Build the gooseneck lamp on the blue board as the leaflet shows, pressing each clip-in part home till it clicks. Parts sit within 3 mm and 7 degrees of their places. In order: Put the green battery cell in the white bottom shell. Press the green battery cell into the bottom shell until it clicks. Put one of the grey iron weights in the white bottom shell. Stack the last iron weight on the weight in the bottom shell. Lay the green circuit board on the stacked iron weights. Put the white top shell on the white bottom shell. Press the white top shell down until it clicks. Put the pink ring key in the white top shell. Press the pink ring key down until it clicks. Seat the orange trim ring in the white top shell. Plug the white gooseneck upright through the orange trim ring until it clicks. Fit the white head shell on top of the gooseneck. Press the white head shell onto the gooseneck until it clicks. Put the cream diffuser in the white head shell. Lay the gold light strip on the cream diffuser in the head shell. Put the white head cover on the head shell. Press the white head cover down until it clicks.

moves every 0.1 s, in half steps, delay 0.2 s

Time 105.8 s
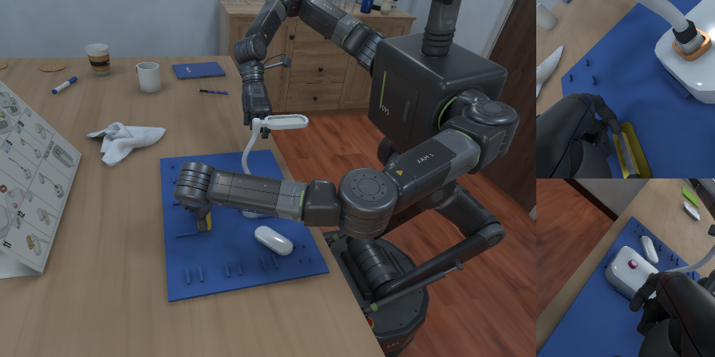C538 R507629466500600500528500404034t515513610i515581611m506543574r490540566l479539560e525557557 L476655402499600500519500402029t516484607i516422608m506456574r490460566l479461559e553599363

L502498499t500494500i501507499m500500497r500500497l500500497
L502494499t501493499i501508498l501500497
L502490499m500500497r500500497
L502476499t501493499m500500497r500500497l501499497
L502460499500496500500t500491498i501508497m500500497
L501436497500490500500m500500497r500500497l500500498
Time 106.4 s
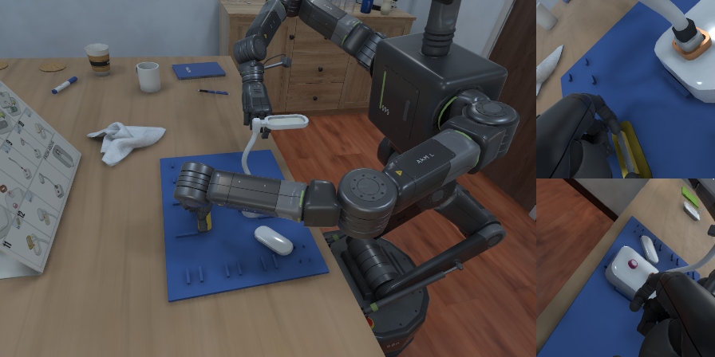C538 R507629466500600500528500404034t515513610i515581611m506543574r490540566l479539560e525557557 L476654402499600500519500402028t516483608i516424608m506456570r490460562l479461556e553598362

L499414494500480500500m500500497r500499497l500500498
L503390492500464500500e521442458
L508372494502448499500t501491497m500500497r500499498l500499498e533428449
L521362498502434499500e545418442
L535362505502426499500
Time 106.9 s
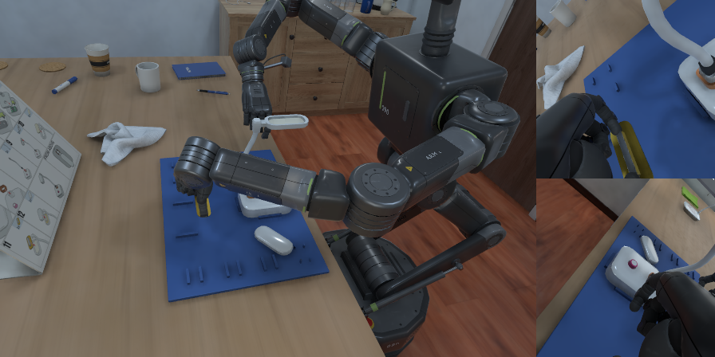C538 R507629466500600500528500404034t515513610i515581611m506543574r490540566l479539560e525557557 L476635401499600499536500407028t516483608i516424608m507456566r490459558l479460553e557587354

L550372516502422499500m500499498r499499499l500499499
L562376524502420499500
L575386533502418499500
L586396539502420499500r500499499e537404495
L597410550502420499500e529404512
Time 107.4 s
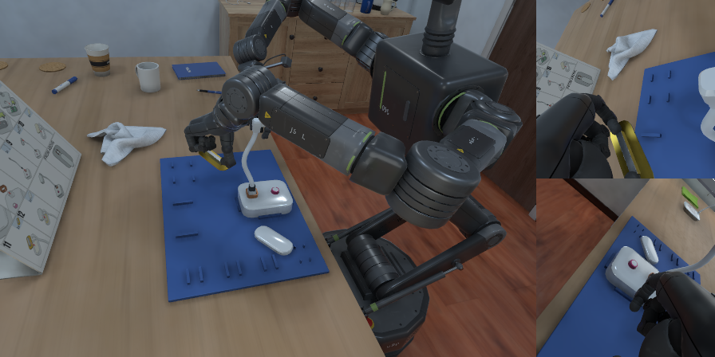C538 R507629466500600500528500404034t515513610i515581611m506543574r490540566l479539560e525557557 L486604404499600500584501445028t516483607i516423608m507455563r490458557l478459551e569566344

L605422553502424499500e521408524
L607446557501430497500e509418535
L601464555501438497500e501426543
L588494548501452497500e494446542
L568518538501466497500
